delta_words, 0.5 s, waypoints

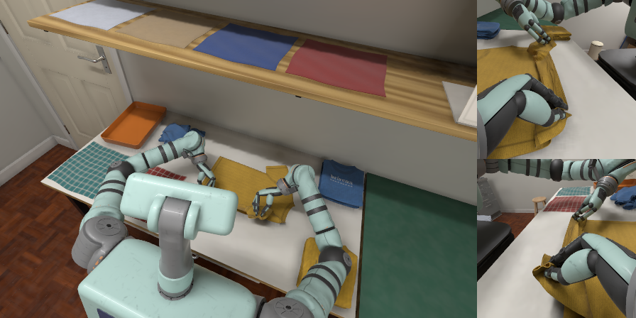R 113 771 445, -28 67 -69, -88 11 47, 0, tips 14 32 105, 18 43 106, 4 46 105. L -103 801 549, -28 67 -69, -95 -13 27, 0, tips 9 -34 103, 18 -41 105, 6 -47 105. Base. Camera 1641, 4 74 67, 100 -5 0

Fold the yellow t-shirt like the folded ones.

R left 18 up 4 near 40 cw 1 tipright 1 close 1t505538476i496472483m500487493 L left 8 near 15 tipaway 0t509464476i496526484m499513493 B500500500
